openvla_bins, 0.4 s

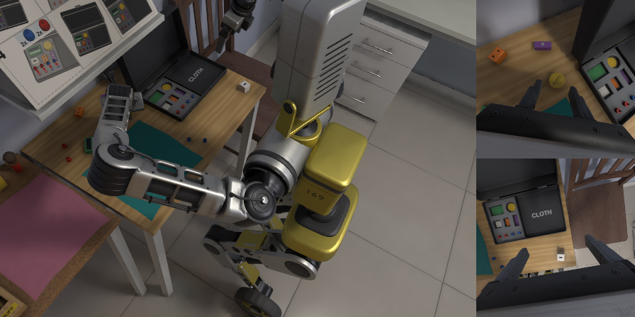R -30 -380 1163, -30 42 85, 48 -71 52, 110. L -347 -152 1127, -24 1 97, 95 -20 24, 53. Base. Camera 939, 9 -55 -83

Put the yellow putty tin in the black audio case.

128 128 128 128 128 128 255 124 118 142 124 125 122 122 128 128 128
